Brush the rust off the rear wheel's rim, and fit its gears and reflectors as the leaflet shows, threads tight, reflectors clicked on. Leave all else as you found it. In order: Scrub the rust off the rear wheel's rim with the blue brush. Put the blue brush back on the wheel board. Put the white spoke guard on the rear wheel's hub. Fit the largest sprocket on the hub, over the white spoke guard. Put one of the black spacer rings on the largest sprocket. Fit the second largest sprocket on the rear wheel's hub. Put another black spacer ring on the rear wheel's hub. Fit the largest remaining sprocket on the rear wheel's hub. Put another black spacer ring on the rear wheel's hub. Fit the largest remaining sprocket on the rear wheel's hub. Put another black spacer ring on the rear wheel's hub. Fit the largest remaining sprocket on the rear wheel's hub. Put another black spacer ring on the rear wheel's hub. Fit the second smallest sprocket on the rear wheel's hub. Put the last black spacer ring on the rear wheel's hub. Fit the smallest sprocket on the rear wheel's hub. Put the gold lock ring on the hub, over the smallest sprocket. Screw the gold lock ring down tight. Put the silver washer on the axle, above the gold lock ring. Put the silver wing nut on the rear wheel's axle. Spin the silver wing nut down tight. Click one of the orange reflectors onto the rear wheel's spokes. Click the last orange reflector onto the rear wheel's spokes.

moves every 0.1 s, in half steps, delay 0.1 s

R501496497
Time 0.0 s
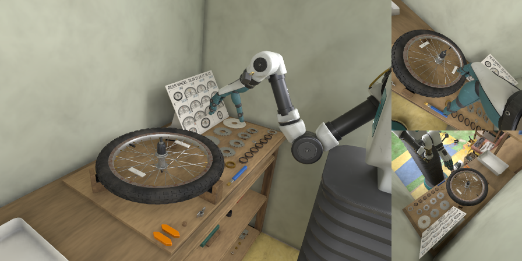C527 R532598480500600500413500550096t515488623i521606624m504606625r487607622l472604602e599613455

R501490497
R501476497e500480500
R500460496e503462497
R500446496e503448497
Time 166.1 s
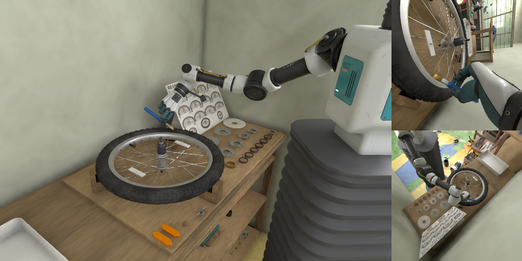C527 R470633541443582509484500401008t515535624i524558625m507559625r490543556l478542551e567582523

Rm499490496
hold
hold
B500501505
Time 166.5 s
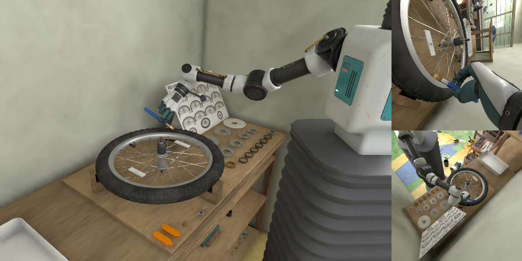C527 R469633541443582509484500401008t515535624i524558625m506559625r490543556l478542551e567582522

B499503518
B498506535
B497509550
B496510560
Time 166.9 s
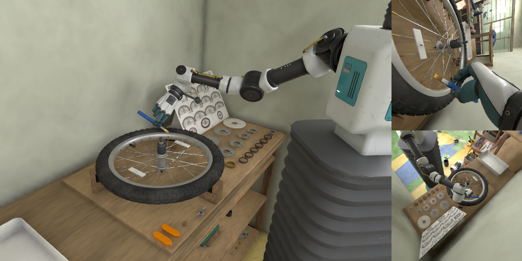C527 R460633524443582503493499400008t515535624i524558625m506559625r490543556l478542551e559583515

B496510562
B496510559
R504496501 B497509549
B498506533
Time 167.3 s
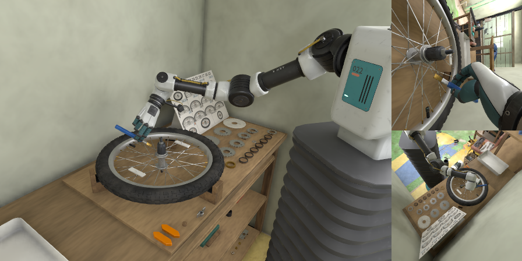C527 R448633492443582494510500401008t515535624i524558625m506559625r490543556l478542551e547582500

B499502515
hold
hold
hold
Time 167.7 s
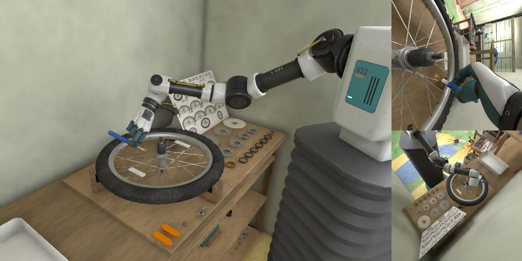C527 R446633487443582492513500401008t515535624i524558625m506559625r490543556l478542551e545582497

hold
hold
R502492496494512501500
R497488494488526499500
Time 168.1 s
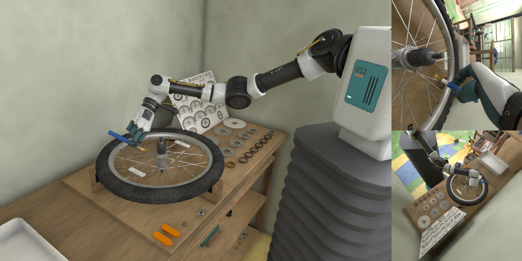C527 R446633487443582493510498401008t515535624i524558625m506559625r490543556l478542551e546583498

R499486492484534500500
R499486490484534500500
R503486488484536498500
R507486485481534496500
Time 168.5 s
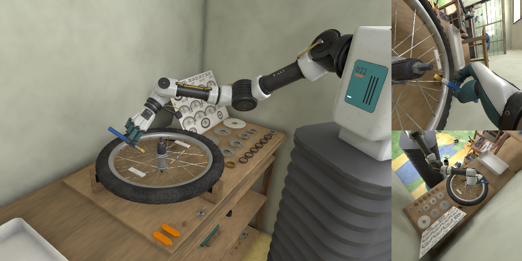C527 R445631485443582498484487402008t515535624i524558625m506559625r490543556l478542551e553587502

R514490481481534496500
R522490478481534496500
R530492475479532494500
R537492472479532494500
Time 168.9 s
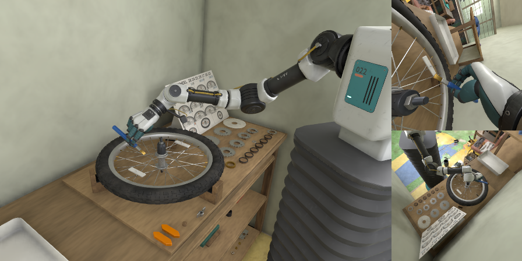C527 R449629481446584500461475412008t515535624i524558625m506559625r490543556l478542551e562592507

R549492467479532492500
R559492462479532492500
R569490461479532492500
R578490460479534494500
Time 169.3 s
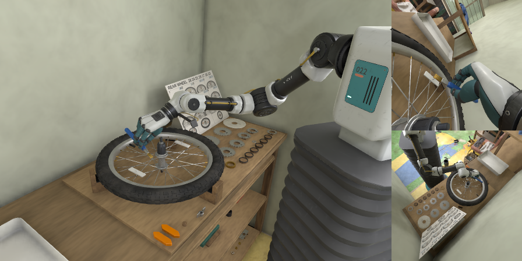C527 R461628474451587499440466428008t515535624i524558625m506559625r490543556l478542551e576596511

R583488466481536496500t504525490i497484493
R586486473484536498500
R581484484486536499500
R578484492488538501500
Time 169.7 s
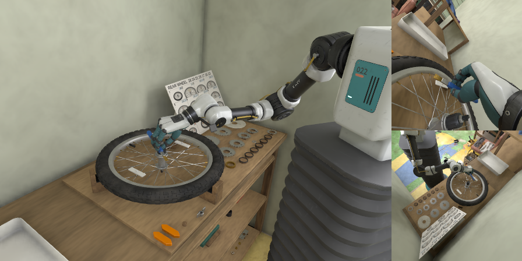C527 R478626469452588501424459450008t515535624i523558625m506558625r490543556l478542551e593600512

R572486501488538501500
R567488507488538503500
R564492514488538503500
R562496518488538503500
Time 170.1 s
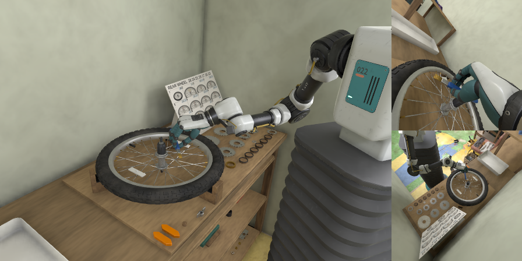C527 R493623471451587506414454477008t515535624i523558625m506558625r490543556l478542551e607602511

R562500522488538501500
R561506524488538501500
R561514524488538499500
R563520526487538495500
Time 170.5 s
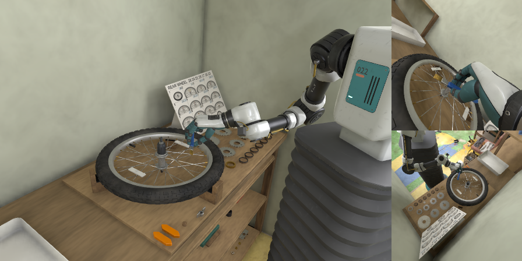C527 R507624476453587511413452505008t515535624i523558625m506558625r490543556l478542551e621602508

R567528526485536491500
R567536526485534489500
R569544523485532485500
R568550519484530481500
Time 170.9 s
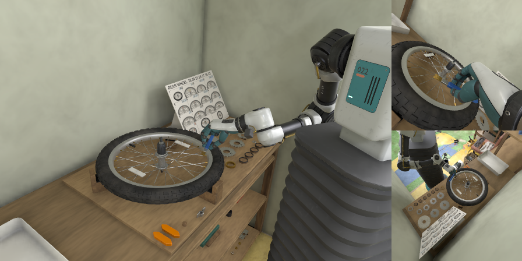C527 R522632482462592511414461533008t515535624i523558625m506558625r490543556l478542551e634600504

R570554515484528479500
R573560511482526478500
R575562507480524476500
R573562503479522474500
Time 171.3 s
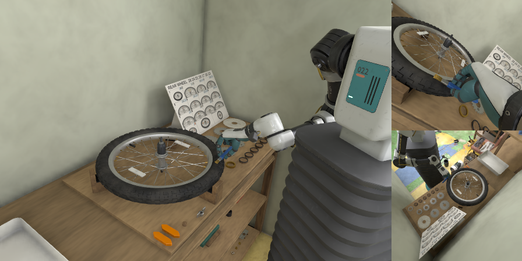C527 R538645485478598504418480553008t515535624i523558625m506558625r490543556l478542551e644598499

R568562499481518474500
R558558498484516477500
R536554498490510485500
R512546495
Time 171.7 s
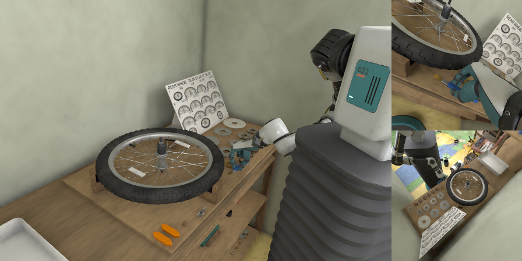C527 R551658485493600494423499564008t515535624i523558625m506558625r490543556l478542551e649596496

R497538494500500498500
R495528494
R498524496t503525490m499491496
R498522496
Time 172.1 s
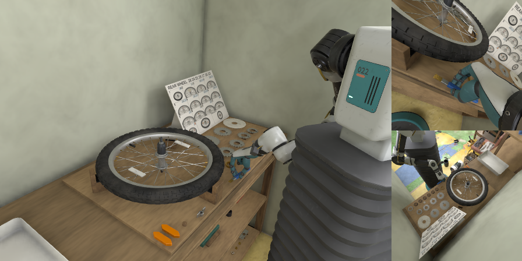C527 R551666484494600494423499564008t515535624i523558625m506558625r490543556l478542551e648598493

hold
R500502498
R500500498
hold
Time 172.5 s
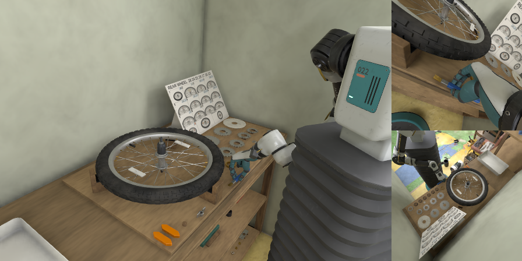C527 R551668484494600494423499564008t515535624i523558625m505558625r490543556l478542551e648599492

Rt502520493i498488495m500493497
Rt501507498i500496498m500498499
Rt500499500i500501500m500501500
Rt500497500i500503500m500503500
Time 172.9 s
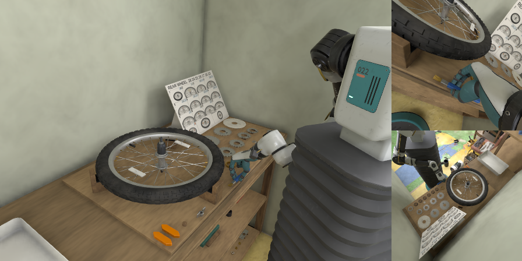C527 R551668484494600494423499564011t515533624i524559625m506559625r490543556l478542551e648599492

Rt500495500i500505500m500505500
Rt500493500i500509500m500508500r500498504l500499504
Rt500495500i500506500m500506500r500499504l500499503
Rr500498507l501498506
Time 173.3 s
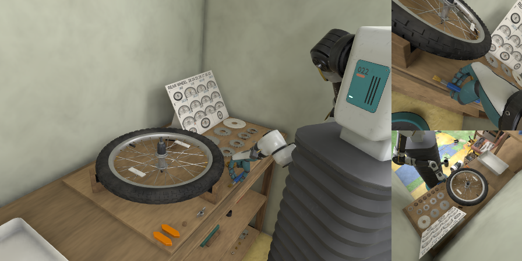C527 R551668484494600494423499564025t515527624i523566625m506566625r490541559l478541553e648599492

Rm501501500l500500503
Rr500500504l500500503
Rr500500502l500500502
Rr500500502
Rt500501500
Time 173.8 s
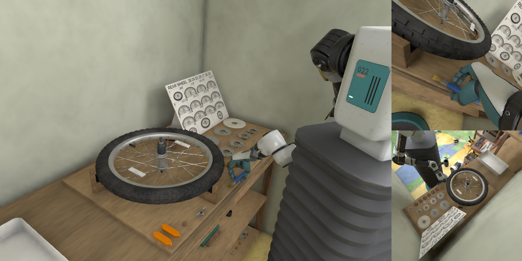C527 R551668484494600494423499564026t515526624i523567625m507567625r490541565l478540558e648599492

Rr500500502l500500501
hold
R498498498
R494498497l501499501
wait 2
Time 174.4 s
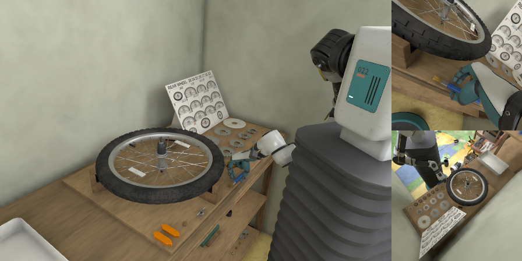C527 R550668484494600494423499564025t515527624i523567625m507567625r490541566l479539559e647599492

R500496498
R502478500
R505460506502502500500
R511458527506510495500
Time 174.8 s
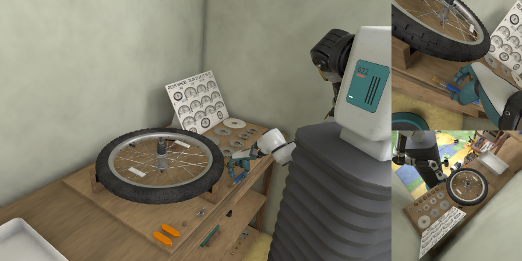C527 R551664485494600494423499564025t515527624i523567625m507567625r490541567l479539560e648598494

R519468552509518493500
R526480578515526490500
R525490592519530492500
R518492599520530494500
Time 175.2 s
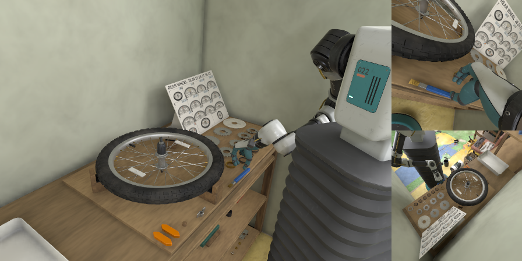C527 R556659501499600504435496576025t515527624i523567625m507567625r490541567l479539560e644590509

R508492602520530496500
R494494601518528500500
R482498600516526502500
R470502599512522503500
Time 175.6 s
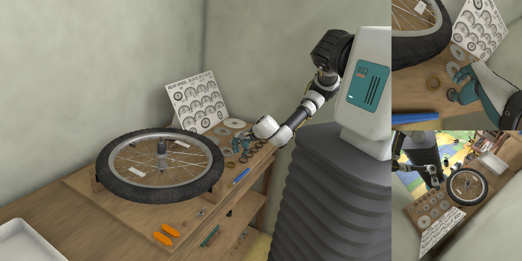C527 R555659523502599516452487587025t515527624i523567625m507567625r490541567l479539560e630578527

R461504598508520503500
R455506597504520504500
R453508595502520504500
R455508595498520504500
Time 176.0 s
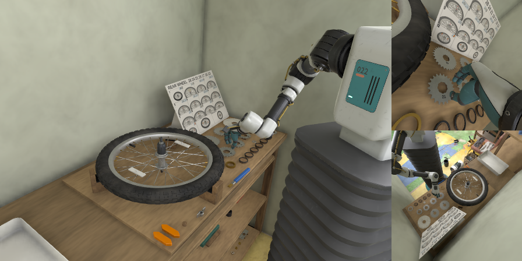C527 R547661544502598519465483592025t515527624i523567625m507567625r490541567l479539560e612567538

R457506599494520505500
R464502600492522505500
R472500603492524505500
R482496606490524505500
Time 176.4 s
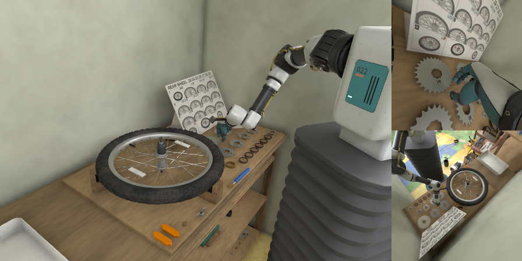C527 R539663566501599513481487597025t515527624i523567625m507567625r490541567l479539560e598558541

R496494607490524505500
R512490605490524505500
R528490600492524505500
R546490596494522505500
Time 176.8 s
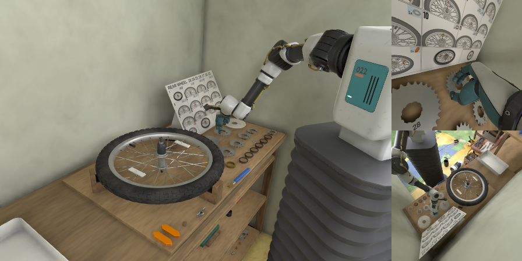C527 R540663589499600506499494600025t515527624i523567625m507567625r490541567l479539560e593555541

R561492588496520502500
R574492579498518500500
R579492569500516500500
R584494560500514498500
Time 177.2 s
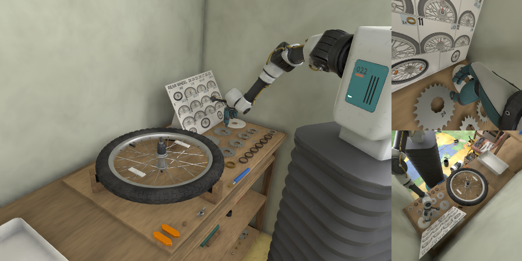C527 R555663606498600503513497599025t515527624i523567625m507567625r490541567l479539560e597558541

R579494550502510496500
R564494534502508496500
R544494522502506498500
R521494508
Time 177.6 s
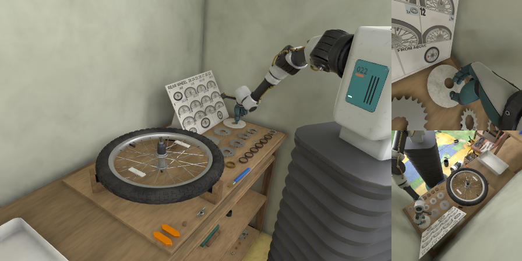C527 R569663616500600503519497598025t515527624i523567625m507567625r490541567l479539560e602560540

R506494497
hold
hold
hold
hold
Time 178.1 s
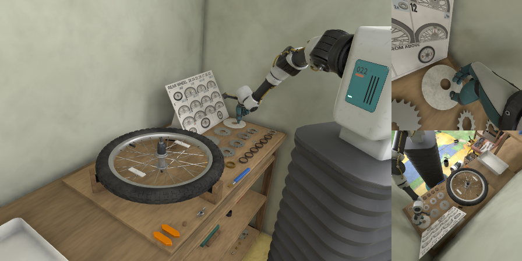C527 R569663616500600503519497598025t515527624i523567625m507567625r490541567l479539560e602561540

R501490494
R501488492
hold
hold
hold
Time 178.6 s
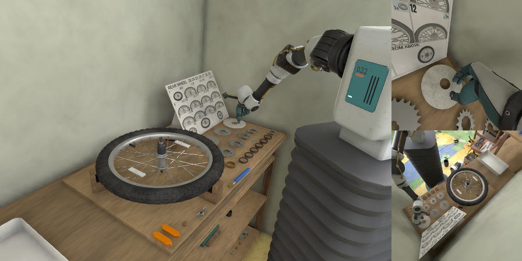C527 R569662616500600503519497598025t515527624i523567625m507567625r490541567l479539560e602559541

Rt500499500i500501500
Rt500491502i501512501m500505501r500499501
Rt500471501i501532498m500523500r499502517l500499507
Rt500453493i499548490m499542495r496527542l498509531
Rt499451484i497550481m498553484r494568543l494544545
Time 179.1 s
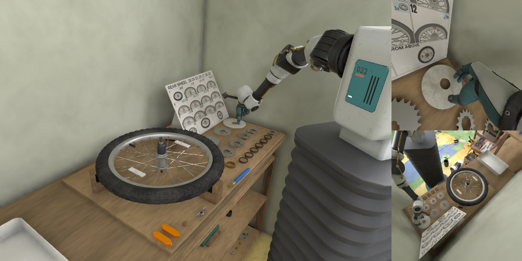C527 R569662616500600503519497598078t515501626i524597624m507589625r489543586l479538570e602559541

Rt498465483m497538485r496581522l488580521
Rt498481487r500560499l492576493
Rt502493494m499508495r503526492l496541482
Rt502497496m500504497r502513493l501512489
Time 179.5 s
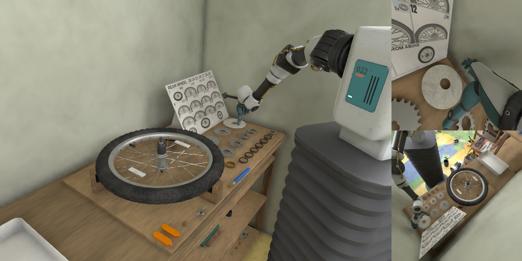C527 R569662616500600503519497598096t513465608i521629607m504627610r486623609l469620589e602559541

Rt502503503i500495504m500498502r501502500l502501499
hold
Rt500504504i500496504
Rt500503501i500499501
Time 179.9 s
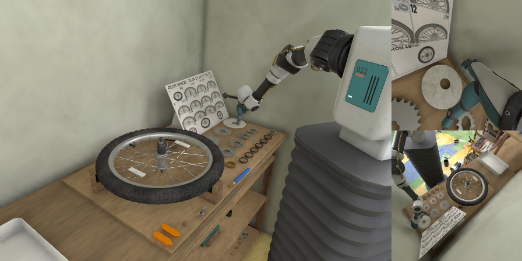C527 R569662616500600503519497598096t515468611i521625611m504626612r487626608l471621588e602559541

Rt500508504i500496502m500497501
Rt500501500i500499501m500499500
Rt500504503i500497502m500498501
Rt500507504i500495503m500498501
Rt500497499i500502499m500501500
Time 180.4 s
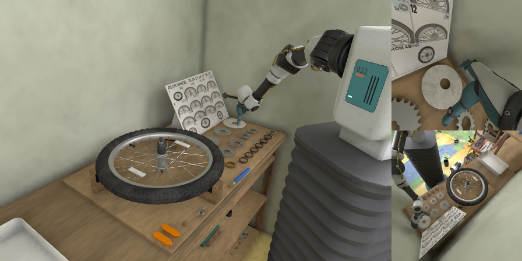C527 R569662616500600503519497598096t515473614i521622613m504624613r487625609l471621588e602559541

hold
Rt500493496
Ri500501499
hold
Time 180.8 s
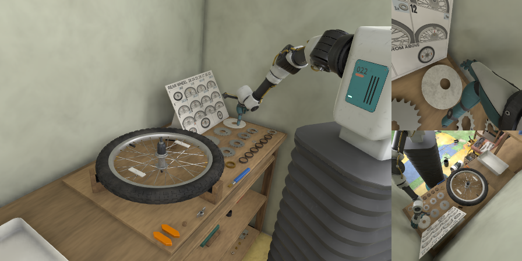C527 R569662616500600503519497598096t515469612i521624612m504625613r487625609l471621588e602559541

hold
R481486486506498495500
R457480472511494493500
R431476453519488488500
R421476437523484486500
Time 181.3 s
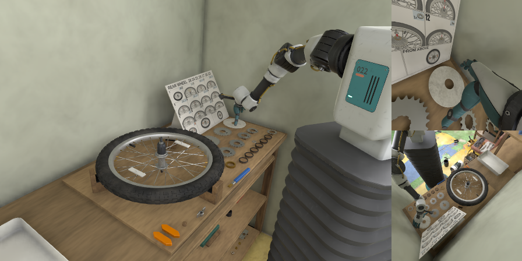C527 R562660611505599511514488598096t515469612i521624612m504625613r487625609l471621588e598557541

R420476419523482486500
R431478406521480486500
R439480395517478488500
R451482392513478489500
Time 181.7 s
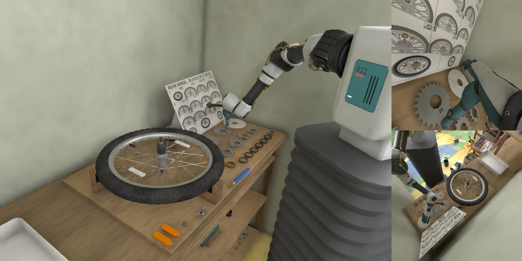C527 R546656594512595528498472596096t515469612i521624612m504625613r487625609l471621588e595557541

R459482389509480489500
R467482389505482489500
R473480388501482492500
R477478386499482492500
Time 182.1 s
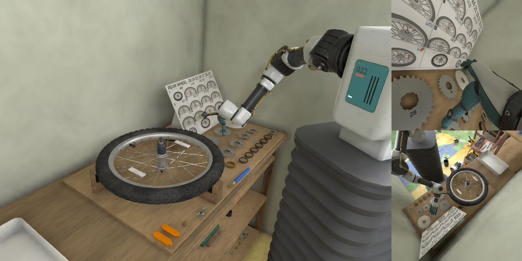C527 R539653571514593534483468593096t515469612i521624612m504625613r487625609l471621588e597562540

R481476387499482490500
R485474389495482488500
R487472389493482489500
R487472389491482489500
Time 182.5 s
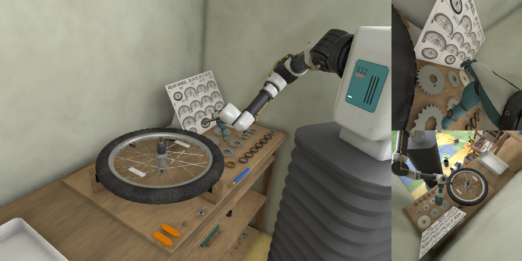C527 R535647548516593534468472591096t515469612i521624612m504625613r487625609l471621588e601571536

R489472389487482487500
R489470389485478487500
R487470391481476486500
R483474391479474486500
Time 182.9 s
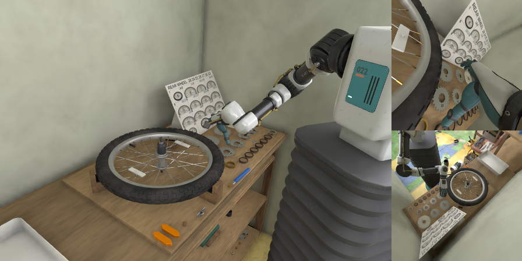C527 R533641524520594527453485587096t515469612i521624612m504625613r487625609l471621588e605585528

R480478397479470488500
R476480404479468490500
R471484410479466490500
R468486417479466492500
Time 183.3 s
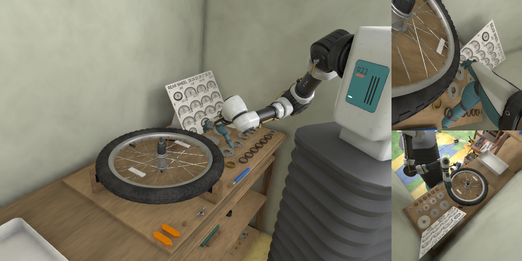C527 R529637504522596517433502575096t515469612i521624612m504625613r487625609l471621588e605599515

R464488421481466496500
R458490424482464500500
R455492426484464502500
R453492428486464503500
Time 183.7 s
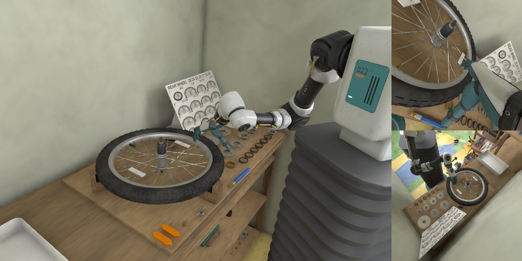C527 R520636488520597510417512554096t515469612i521624612m504625613r487625609l471621588e601608502

R449492429486464505500
R445492429487464507500
R443492429487464511500
R441492429489464513500
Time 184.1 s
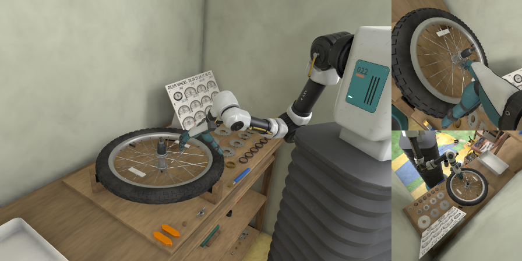C527 R508635473513599506405511529096t515469612i521624612m504625613r487625609l471621588e595614489

R439490432489464515500
R439490434489466515500
R451492447493474513500
R464494461495482511500
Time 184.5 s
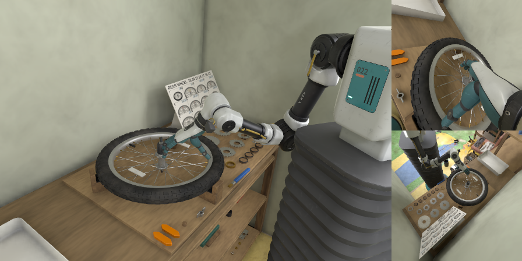C527 R496633460503600501400503504096t515469612i521624612m504625613r487625609l471621588e589616478

R482494480497490506500
R495496492
hold
hold
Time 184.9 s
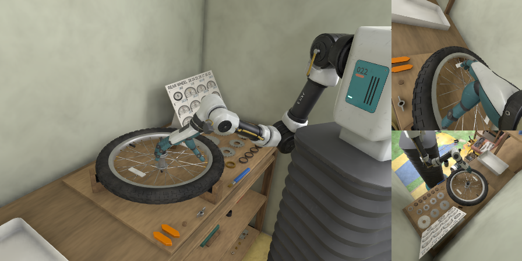C527 R493633457501600500400501500096t515469612i521624612m504625613r487625609l471621588e588616477

hold
R502498498
R502500500
R504502500
hold
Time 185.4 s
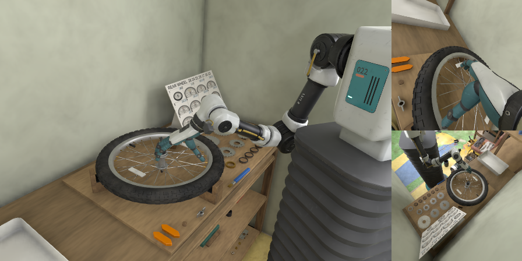C527 R493633458501600500400501500096t515469612i521624612m504625613r487625609l471621588e588616478

R502498500
hold
hold
B504499498
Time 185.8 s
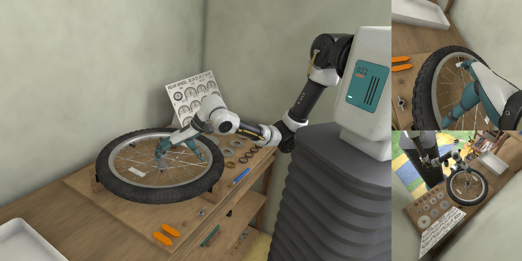C527 R493633458500600500400500500096t515469612i521624612m504625613r487625609l471621588e588616478

B513495494
B523491490
B527490488
B523492489
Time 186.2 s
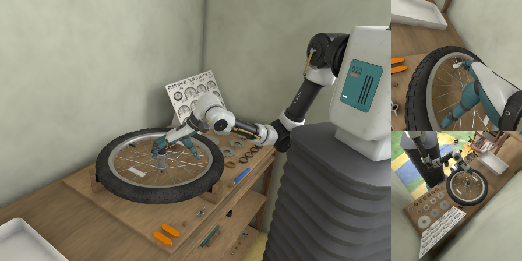C527 R486633461500600500400500503096t515469612i521624612m504625613r487625609l471621588e581616479

B512496494
hold
hold
hold
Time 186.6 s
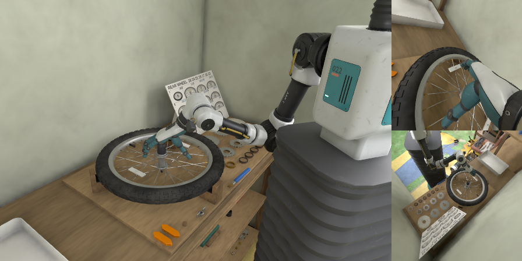C527 R483633463500600500400500504096t515469612i521624612m504625613r487625609l471621588e579616479

hold
hold
hold
hold
